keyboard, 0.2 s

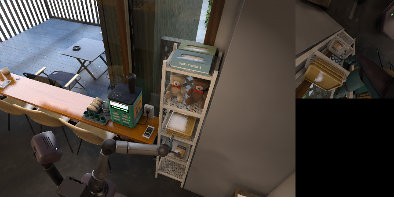R 187 1255 846, 37 17 91, -6 99 -16, 96, tips 15 -12 123, 21 106 124, 4 106 125, -12 106 121, -27 102 104. Base. Camera 1474, 0 68 73, 100 0 0

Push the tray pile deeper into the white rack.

-
